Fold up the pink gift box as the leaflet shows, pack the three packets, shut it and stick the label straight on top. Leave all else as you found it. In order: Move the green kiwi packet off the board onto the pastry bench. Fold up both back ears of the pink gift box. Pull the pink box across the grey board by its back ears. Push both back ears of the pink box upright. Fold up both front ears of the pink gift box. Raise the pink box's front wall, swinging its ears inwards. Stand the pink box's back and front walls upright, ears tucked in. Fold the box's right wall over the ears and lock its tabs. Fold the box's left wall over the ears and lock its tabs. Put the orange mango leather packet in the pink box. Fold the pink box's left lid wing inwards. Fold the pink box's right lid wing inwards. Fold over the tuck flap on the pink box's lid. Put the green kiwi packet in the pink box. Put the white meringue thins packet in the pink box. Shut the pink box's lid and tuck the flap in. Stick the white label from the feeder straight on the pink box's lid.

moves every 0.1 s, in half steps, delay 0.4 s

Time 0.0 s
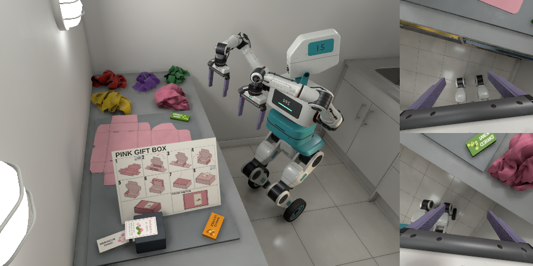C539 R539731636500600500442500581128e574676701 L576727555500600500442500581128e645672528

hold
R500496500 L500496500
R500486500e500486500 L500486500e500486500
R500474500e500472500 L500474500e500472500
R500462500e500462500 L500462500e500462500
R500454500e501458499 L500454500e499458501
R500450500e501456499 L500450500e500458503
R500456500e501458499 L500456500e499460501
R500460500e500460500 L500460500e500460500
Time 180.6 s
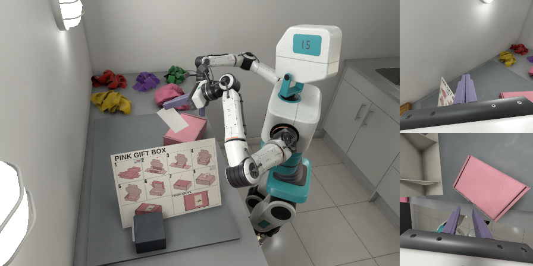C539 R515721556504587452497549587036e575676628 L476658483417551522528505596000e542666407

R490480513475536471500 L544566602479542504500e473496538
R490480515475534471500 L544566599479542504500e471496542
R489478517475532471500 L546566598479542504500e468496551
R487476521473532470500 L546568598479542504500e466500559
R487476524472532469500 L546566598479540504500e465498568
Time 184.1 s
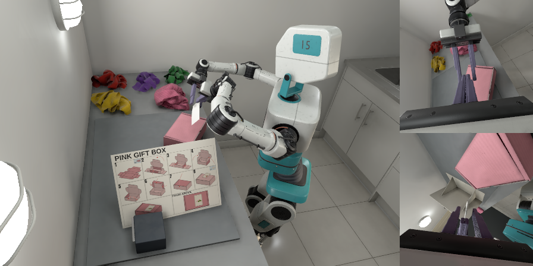C539 R506708558489537408588547508036e586696638 L509702560458570558588547508000e527646447

hold
hold
hold
hold
hold
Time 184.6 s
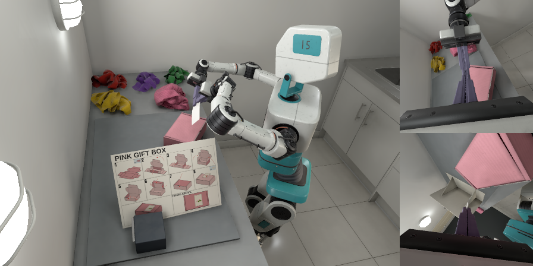C539 R505708558489537408588547508000e585696638 L509702560458570558588547508000e527646447

L503500497
L509490492e509490492
L513480485e514486483
L519470476
R500500500501498501500 L522466468500496497500
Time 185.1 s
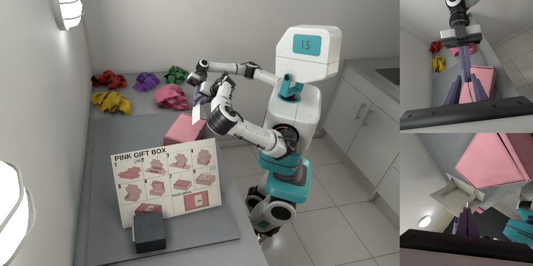C539 R506708558489537408588547508000e586696638 L509702560458570558588547508030e527646447

R501500499508492506500 L510472459504480487500
R503500497517486511500 L500482452507464476500
R507500496527478519500 L498488452507456470500
R509502497534470526500 L495490452506454469500e516486487
R507500499537468529500 L492496455506454469500e514488489
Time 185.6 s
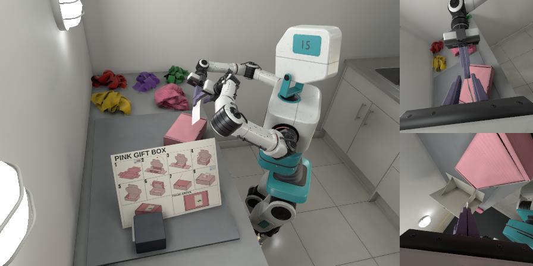C539 R506709558489537408588547509000e585696637 L512696555458570558588546509030e530644441

R507500499539468529500 L489500457507454470500e509494492
R507502499539468529500 L485508465507456470500e504498496
R506500500538468527500 L480514469507456470500
R504500501538468527500 L476522476506456472500
R504500501537466529500e487452476 L472528480505454470500
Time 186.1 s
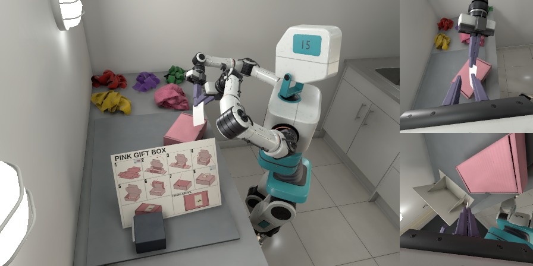C539 R507709558498556417575556536000e578687632 L512692543456577547587524543030e534641436

R506500500537466529500 L470532484507454470500
R508498500537466526500 L470534484507456470470
R510498499537464526500 L470534484507456470500
R509500497537464526500 L469534486507456470500
R506500500535464524500 L470532490506456472500e490510510
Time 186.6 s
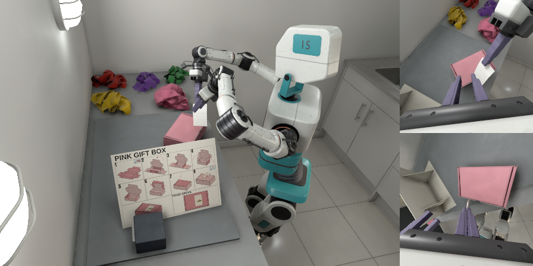C539 R509709558501584446538550578000e573674625 L506697534463587533560495580030e534642436

R503500503535464524500 L470532490506454472500e490508513
R501500504535462524500 L473532493509454472500e486514511
R499500501535462524500 L475534497509456472500e483518511
R494502503535462524500 L477536503507456470500e483518517
R494502503534464523500 L480534508507456470500
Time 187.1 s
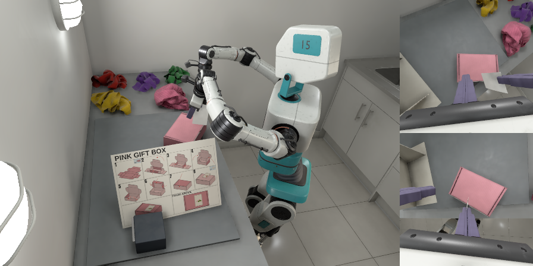C539 R511709557492597477498523597000e572665619 L498706530477594526518478596000e530646439

R493506501535464522500 L483534511506456472500
R490510498538462522500 L484536515507454473500
R490512498538462522500e502482487 L486536520509454472500
R490512498535462522500e503482489 L487534524509456472500
R489518497535464522500 L488534528507456470500
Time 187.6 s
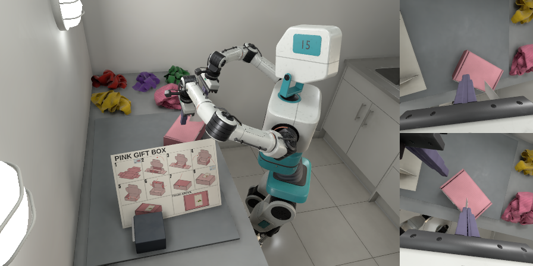C539 R510709559472596504462486592000e572658616 L491716530493596526469473591000e525650443

R489524494537464520500 L488536531507456470500
R489528494539464520500 L488536531509456472500
R489528491537464520500 L488534528507456473500e490522515
R492524491530470516500 L491526523506464477500e491516514
R496518496520480511500 L494520517504474484500
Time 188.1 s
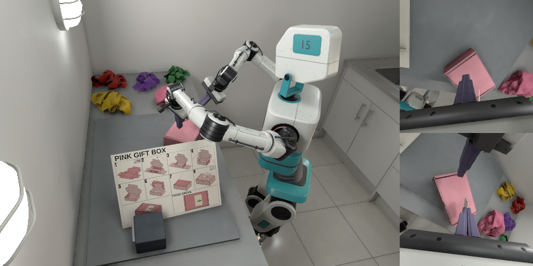C539 R507712558448583522441447562000e572654612 L487725535508594532428483567000e520657449

R497510497511490506500 L496510510
L500504503501496499500
L500498500
hold
hold
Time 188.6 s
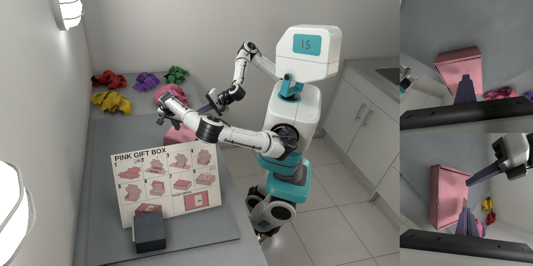C539 R505719556429565526439424524000e570654609 L485733542516589542407499536000e517663453

hold
R494518503503498511500
R491536506504498521500
R500542500503498514500
R510540496500498506500 L500500503
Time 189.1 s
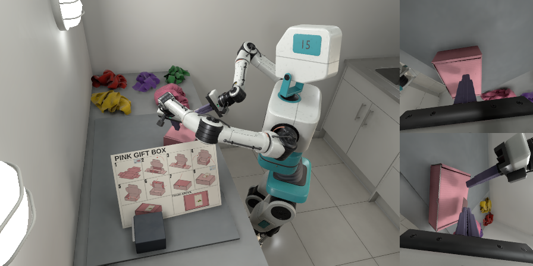C539 R505719556428564527440423522000e570654608 L485734543516589543406500534000e517664453

R510542496 L501502513
R504544499 L503504525
R500536500e492512491 L504504541
R500524500e494508491 L505504554
R500518500 L507506558
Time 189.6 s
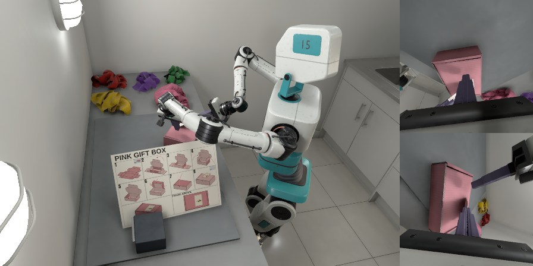C539 R505729556421556527448417519000e566659606 L485734543515589543406500534000e517664453

R501520501 L508508557
R500512500 L508508557
L511508554500500500500e504500552
L510506544e505498542
L507502533e503504528
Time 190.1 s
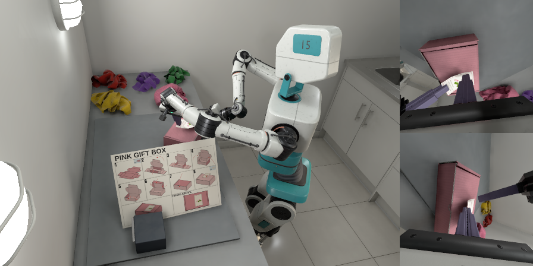C539 R505737556421556527448417520000e564664605 L486735556516589543406500535000e516665463

L504502516
hold
hold
hold
L499512501
